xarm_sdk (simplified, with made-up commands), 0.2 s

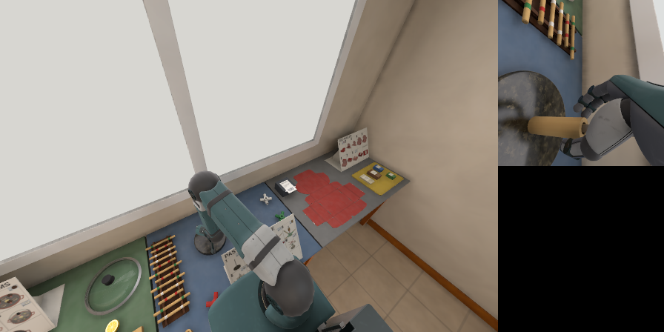R 543 125 115, 36 -32 -87, 66 75 0, 44, tips 15 17 124, 24 76 125, 6 76 125. Base. Camera 13 133 1054, 65 -35 -67, -48 -88 0
arm.set_servo_cartesian([543.1, 125.0, 114.6, 180.0, 29.0, 138.6])
arm.set_gripper_position(390)
arm.move_thumb(15.2, 17.2, 124.3)
arm.move_index(24.2, 76.1, 125.4)
arm.move_middle(6.2, 76.5, 125.2)
base.move(0.0, 0.0, 0.0)

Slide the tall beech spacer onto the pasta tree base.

arm.set_servo_cartesian([524.6, 141.2, 118.5, 180.1, 28.5, 140.6])
arm.set_gripper_position(389)
arm.move_thumb(15.4, 17.3, 124.3)
arm.move_index(24.1, 76.0, 125.4)
arm.move_middle(6.2, 76.5, 125.1)
